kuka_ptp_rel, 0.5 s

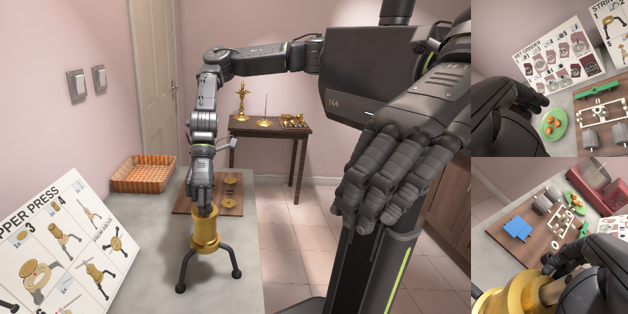R joints 82 42 -111 105 76 -29 1, 476 -73 214, 0 0 -100, 41 91 0, 46, tips 12 10 104, 20 69 105, 5 68 105, -8 34 55, -18 33 50. L joints 147 85 -130 124 80 -72 41, 453 345 473, 0 0 -100, -100 0 0, 81, tips 13 10 103, 18 -89 104, 3 -90 105, -11 -90 102, -24 -88 86. Torso joints 897. Base. Camera 669 479 599, -40 -82 -40, -91 42 4

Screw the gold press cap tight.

R: PTP_REL {A1 -6.25, A2 -4.86, A3 10.76, A4 -14.57, A5 32.39, A6 -20.86, A7 -59.31}
R: GRIP(40.4)
R: SET_thumb({thumb_x 0.5, thumb_y 5.3, thumb_z 0.0})
R: SET_index({index_x 0.0, index_y -5.2, index_z 0.0})
R: SET_middle({middle_x 0.0, middle_y -5.0, middle_z 0.0})
